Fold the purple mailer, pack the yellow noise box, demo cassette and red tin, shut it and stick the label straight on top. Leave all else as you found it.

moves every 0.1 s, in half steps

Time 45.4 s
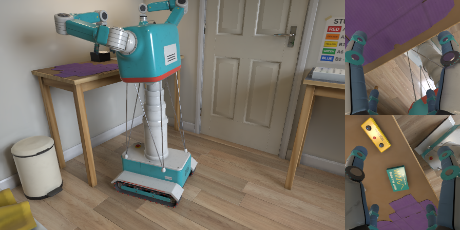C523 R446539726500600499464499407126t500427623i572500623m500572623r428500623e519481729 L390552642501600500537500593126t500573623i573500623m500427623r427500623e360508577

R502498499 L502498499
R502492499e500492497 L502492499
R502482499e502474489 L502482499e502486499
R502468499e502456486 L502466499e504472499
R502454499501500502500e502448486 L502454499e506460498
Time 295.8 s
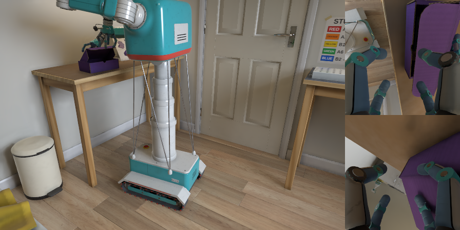C523 R353561668450563440570488430066t500460623i539500623m500539624r460500624e449524718 L396541639482597515402483490067t500540623i540500623m500460623r456500623e372479568

R502498499m500505500 Lr504500500
L500496500
hold
hold
R504500502501502502500 L499508506501502502500
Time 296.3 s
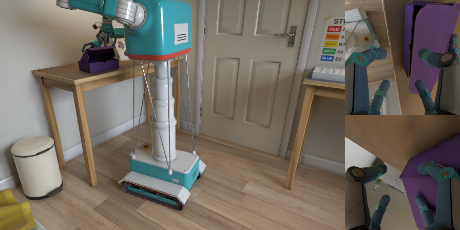C523 R353561668450563440570488430067t500460623i539500623m500541623r460500624e449524718 L396539640483597514402484490067t500540623i540500623m500460623r460500623e372478568

R508502504 L497522510502502503500
R509504506500502500500m500503500 L496536511504502505500
R508504504 L497544510505502506500
Rm500502500 L499548506509502508500
R506502498501498502500 L498548504511500512500
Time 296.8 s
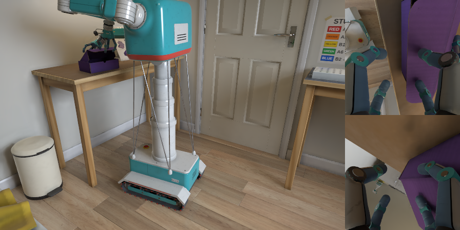C523 R354562669449563441569488428068t500460623i539500623m500541623r460500624e451525720 L394550642478596519403479491067t500540623i540500623m500460623r460500623e371484570

R505500496502498503500 L494546505514500515500
R504498495505496504500m500501500 L490544510515500516500
L485536514514500515500
R500498497502498503500 L480528517512500513500e502518506
R502498496502496503500m500499500 L484522515508500511500e502512509
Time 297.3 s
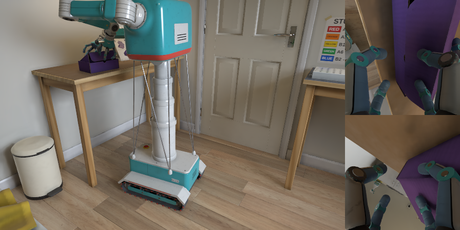C523 R354562669449563442571492430068t500460623i540500623m500541623r460500624e451525720 L391560645466589530406468488065t500538623i540500623m500460623r461500623e371491571

R504500492505492506500 L492518509506500508500
R504502489506490508500m500498500 L497524502r498500500
R503502488507490510500 L500522500502500503500t500502501
R505504486510488513500 L506524495t500503501r497500501
R505504486512486513500 L510518490499500498500r496500501
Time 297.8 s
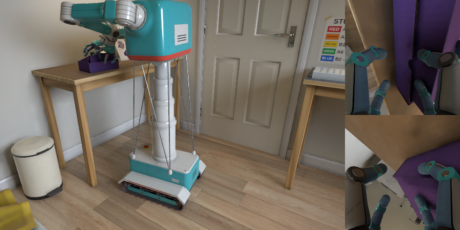C523 R355562668449563441577504437065t500460623i540500623m500538623r460500624e451526720 L391567645462586533408464487065t500538623i540500623m500460623r462500623e372496572

R503506488512484513500 L515508486498500497500r496500501
R502506489514484515500m500503501 L517498482496500495500r498500500
R503510490511486512500m500505501 L520490483494500492500t500500499r501500500
R501512492509490508500m500506501 L516486485491500492500
R501514494508494507500m500507502 L512482489489500488500t500499500
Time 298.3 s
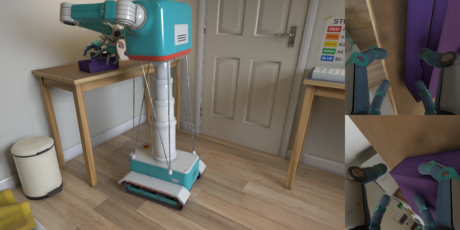C523 R355563665450563441584518448062t500460623i540500623m500535622r460500624e451527719 L395567641466590529406468488067t500541623i540500623m500460623r460500624e371496571

R501512494505496506500m500508502 L508478494486500485500t500499500e500476500
R502510496502496503500m500509502 L505474496486500485500
R502512496 L502476499486500485500
R500508497503500500500m500511502 L500482500492500489500
Rm500512503 L500490500495500494500
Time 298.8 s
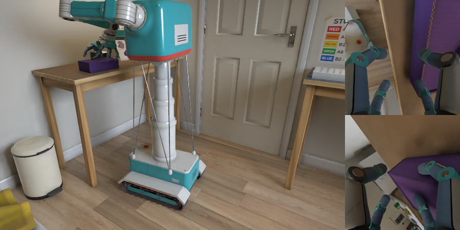C523 R355564665449563441584521451062t500460623i540500623m500535622r460500624e451527719 L397562640478596519403480491066t500540623i540500623m500460623r460500624e371491571

R502510496m500513503
R502510496m500513503
Rm500514502
Rm500515502
Rm500516502 L500496500
Rm500517502 L490492507498500497500
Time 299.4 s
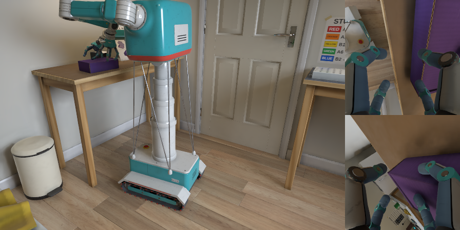C523 R355564665449563441584522451062t500460623i540500623m500536623r460500624e451527719 L396561641479596518402481491066t500540623i540500623m500460623r460500624e371491571

Rm500518502 L477490520494500492500
Rm500519502 L461494534490500490500
Rm500520502 L450504543489502488500
R500508497 L456516538492502489500
R499506498502502499500m500521501 L471528524495500494500
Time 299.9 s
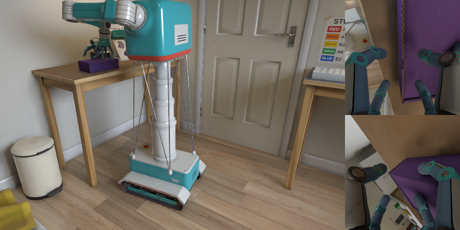C523 R355563666449563441584521450065t500460623i540500623m500538624r460500624e451527719 L386563649489599510401490493066t500540623i540500623m500460623r460500624e373493575

R499504498499504498500 L487530512498500497500
R499502498499504498500m500519500 L498524504
R500502500 L500514500
R502502499502500499500m500512499
Rm500507499
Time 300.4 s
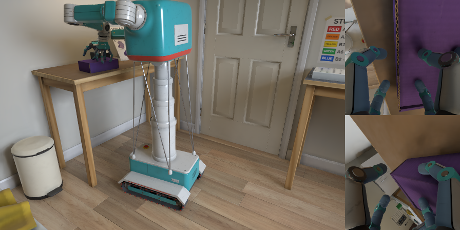C523 R354563666449563441583519448076t500460623i540500623m500550624r460500624e450527719 L385567651490599510401490493066t500540623i540500623m500460623r461500623e373497577

Rm500504499 L500504497
Rm500501500 Lr499500500
Rm500499500
R501500502t500504500i496500500m500501500r505500500 Lt500496500i496500500m500504500r504500500
R500484503t500512500i488500500m500490500r512500500 L500496497t500488500i488500500m500512500r511500501
R498462507t500512500i488500500m500489500r513500500 L500484497i488500500m500512500
R497434510t500512500i488500500m500489499r513500499 L500470497t500489500i489500500m500511500r512500500
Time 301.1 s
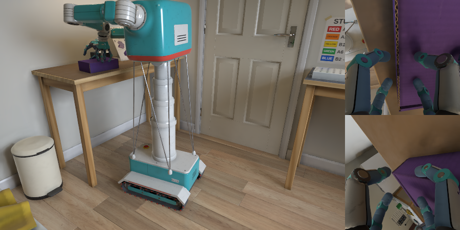C523 R354560666449563442584519449060t500470623i532500623m500543624r469500624e450525720 L385566650490599510401490493049t500531623i531500623m500469623r467500624e373496577

R504422515502498503500t500505500i495500500m500488499r506500499 L497458500t500495500i495500500m500505500r506500500
R525436534507492512500t500505500i495500500m500488500r505500500 L479452506496500498500t500494498i490500497m500510497r510500497
R548460551513484520500i496500500m500488500 L457452512495500496500t500480490i471500485m500529485r529500485
R569488571520476527500t500501500i499500500m500494500r501500500 L438452521494500492500t500495498i492500497m500508497r508500497
R573500583525472534500t500509497i487500495m500489496r513500495 L425450524491500492500t500505502i507500503m500493503r493500503
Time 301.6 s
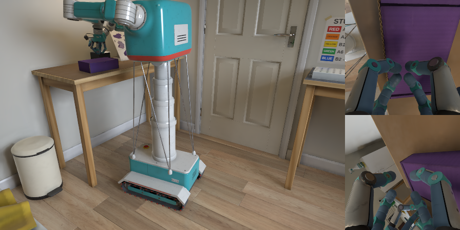C523 R362547678447562442585536460037t500477623i524500623m500528623r477500623e459520731 L376555653493600506400493493010t500514618i509500616m500491616r490500616e374491578

R553502598529470538500t500501500i499500500m500497500r501500500 L416448525491498492500t500511505
R528496604528470537500t500504499i493500498m500493498r507500498 L422452526492500493500t500507503
R511492592523476530500t500496502i504500502m500500502r495500502 L434460519495500494500i505500502m500495502
R503492568517482522500t500497501 L454472512496500495500
R500494537511490512500 L476484505
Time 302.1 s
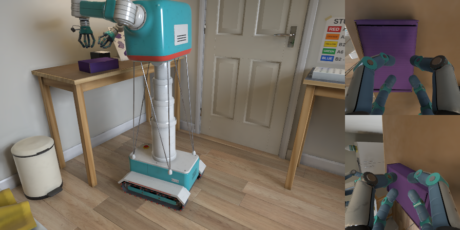C523 R369547702441557443575566489030t500479623i520500622m500523623r480500623e472522738 L358544658500600500400500493036t500525623i524500623m500476623r476500623e381489589

L493494500
hold
hold
hold
R500496497500500503500
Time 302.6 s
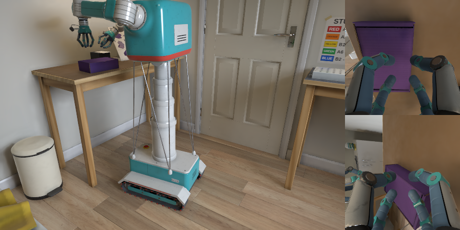C523 R369547703441558443574567492032t500478623i522500623m500523623r478500623e472522738 L357544659500600500400500493036t500525623i525500623m500475623r475500623e381489590

R497496492500498507500
R492494489502496513500e500500500
R488490487504496519500e502492503
R484486485505496526500e504492505
R481486482507496532500e504492505
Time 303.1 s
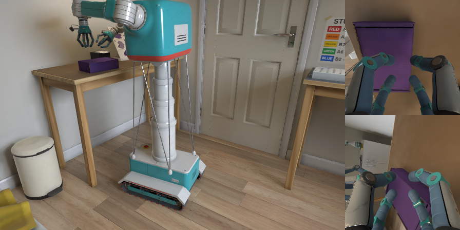C523 R366545700434548442561579496032t500478623i522500623m500523623r478500623e473521738 L357544658500600500400500493036t500525623i525500623m500475623r475500623e381489590

R481488484509498536500e504492505
R480488487512500539500e506490505
R481490492516504541500e506490505
R483492500518508541500e505486506
R486496511523514540500e508488507
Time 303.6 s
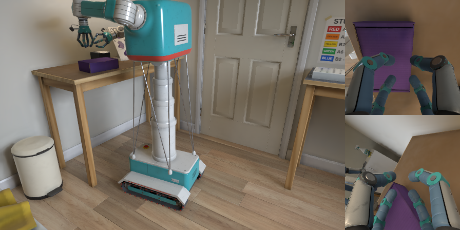C523 R360543699418529451529595507032t500478623i522500623m500523623r478500623e474518740 L357544658500600500400500493036t500525623i525500623m500475623r475500623e381489590

R490502523528520537500e508490507
R495508534530524533500e506488505
R502514543533530528500e510486507
R510520553535534524500
R518528564539538516500
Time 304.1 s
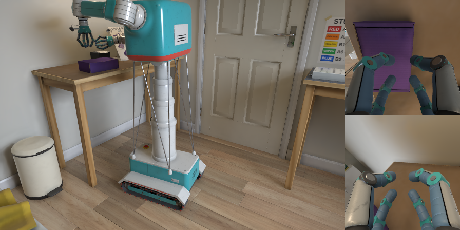C523 R359547711403516482510594531032t500478623i522500623m500523623r478500623e476515742 L357544659500600500400500493036t500525623i525500623m500475623r475500623e381489590

R524528565540536510500e508486507
R529526566540534503500e509490506
R535528564538534497500
R537524560535530496500
R536524551531526494500
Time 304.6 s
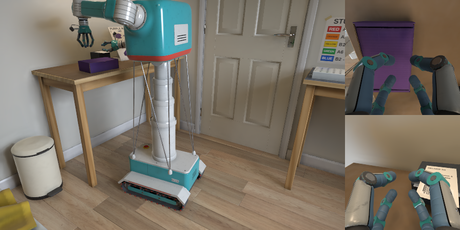C523 R368556729403516517523579557032t500478623i522500623m500523623r478500623e478512743 L357544658500600500400500493036t500525623i525500623m500475623r475500623e381489590

R532520543524522492500
R526512531520518493500
R519506518512512496500
R510502507506504498500
hold
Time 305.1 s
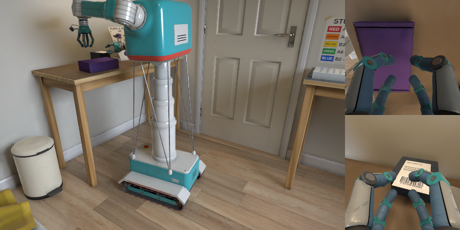C523 R373559735406517530533569564032t500478623i522500623m500523623r478500623e480511744 L357544659500600500400500493036t500525623i525500623m500475623r475500623e381489590

R500496500500500500500
R500496500
R502496499
R503502500501500502500
R504512502502500506500
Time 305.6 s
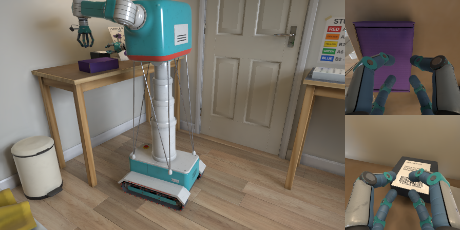C523 R373560736406516530533569564032t500478623i522500623m500523623r478500623e480511744 L357544659500600500400500493036t500525623i525500623m500475623r475500623e381489590

R505524504503500510500
R505534506504500515500
R497532510505500514500
R487520512504500509500
R480504517
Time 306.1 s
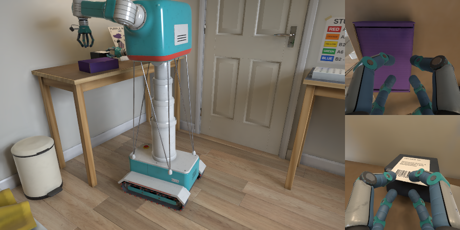C523 R371567738405506530525570566032t500478623i522500623m500523623r478500623e479521741 L357544659500600500400500493036t500525623i525500623m500475623r475500623e381489590

R477498520
R478496517
R484496512
R490496507
hold
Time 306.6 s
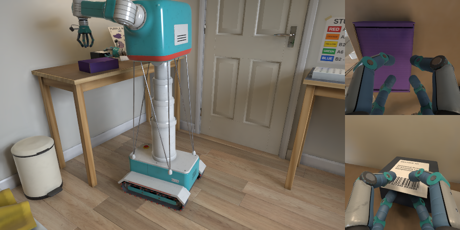C523 R366567742405506530525570566032t500478623i522500623m500523623r478500623e476522739 L357544659500600500400500493036t500525623i525500623m500475623r475500623e381489590

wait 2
Rt500505500i495500500m500494500r505500500
hold
Rt500505500i495500500m500494500r505500500
Rt500505500i495500500m500494500r505500500
Rt500505500i495500500m500494500r505500500
